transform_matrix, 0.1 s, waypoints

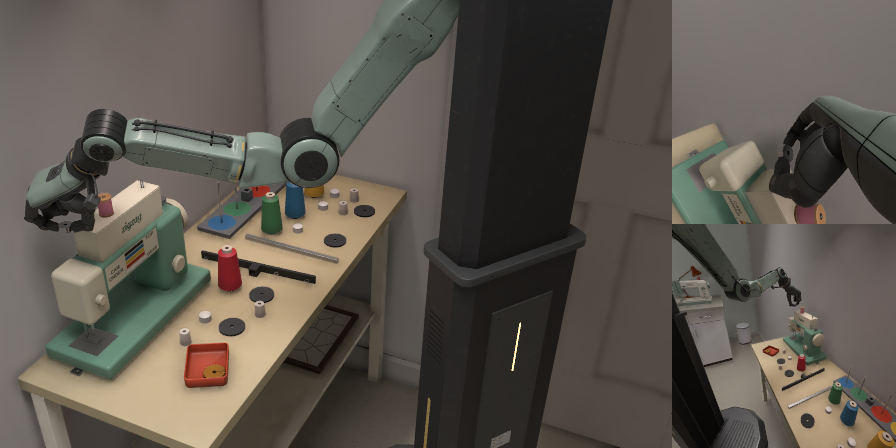R 398 612 313, 26 -16 -95, 53 85 1, 9, tips 22 36 128, 24 76 130, 8 54 76, -14 52 67. Base. Camera -918 764 1102, 74 -41 -54, -48 -88 0
matrix: -0.803 0.535 0.264 0.398 0.510 0.845 -0.160 0.612 -0.308 0.006 -0.951 0.313; gripper: 0.009; thumb: 0.022 0.036 0.128; index: 0.024 0.076 0.130; middle: 0.008 0.054 0.076; ring: -0.014 0.052 0.067
base: 0.000 0.000 0.000

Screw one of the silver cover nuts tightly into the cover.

matrix: -0.887 0.364 0.285 0.412 0.345 0.931 -0.115 0.593 -0.308 -0.004 -0.952 0.317; gripper: 0.000; thumb: 0.023 0.046 0.125; index: 0.025 0.067 0.127; middle: 0.008 0.052 0.077; ring: -0.013 0.051 0.068
